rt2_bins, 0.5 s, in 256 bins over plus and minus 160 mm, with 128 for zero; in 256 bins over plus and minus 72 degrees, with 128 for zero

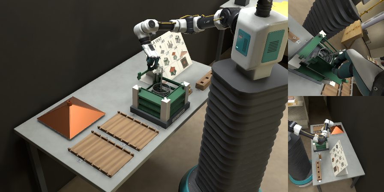R 363 -384 261, 24 9 -97, -44 90 -3, 0, tips 15 39 124, 24 52 125, 6 53 125, -10 43 56, -22 42 51. Base. Camera 1040 1080 1222, -32 -74 -58, -92 39 1

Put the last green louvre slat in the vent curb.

0 127 121 109 128 128 127 255 128 128 128 128 128 128 128 128 128 128 128 128 128 128 128 128 128 128
